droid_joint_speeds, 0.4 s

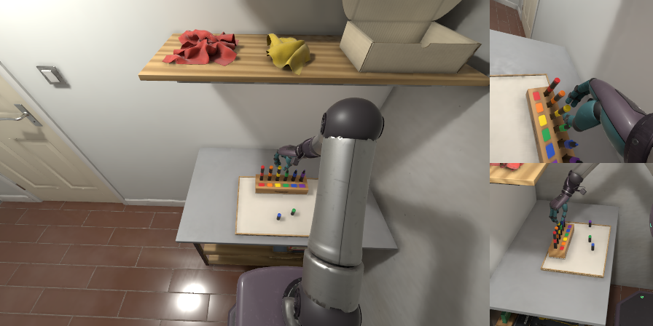R joints 7 47 -7 92 -110 -42 70, 605 5 178, 0 7 -100, 71 71 5, 20, tips 15 30 124, 23 64 125, 6 64 125, -10 40 64, -22 40 57. Torso joints 785. Base. Camera 22 156 868, 65 2 -76, 3 -100 0

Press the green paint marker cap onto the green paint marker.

[0.23, -0.31, -0.02, 0.67, 0.20, 0.07, -0.64, 0.71, 0.000, -0.011, 0.003, 0.000, 0.010, 0.000, 0.000, 0.010, 0.003, 0.000, -0.001, 0.002, 0.003, -0.001, 0.003, 0.000, 0.000, 0.000, 0.000]
